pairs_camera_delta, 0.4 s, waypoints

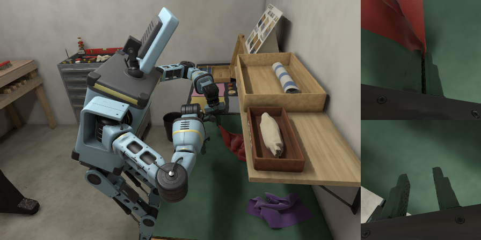R 88 131 1079, 22 77 60, 62 36 -69, 32. L 221 20 1406, 28 87 41, -94 16 31, 2. Base. Camera 833, -8 -85 -52

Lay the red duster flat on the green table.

R: position x=-6 y=-3 z=+3 rotation rx=-0.9 ry=-1.6 rz=+0.4 | L: position x=-58 y=-5 z=+34 rotation rx=+3.5 ry=-4.2 rz=+5.6 grip=-2 | base forward=+0 left=+0 turn_left=+0.0
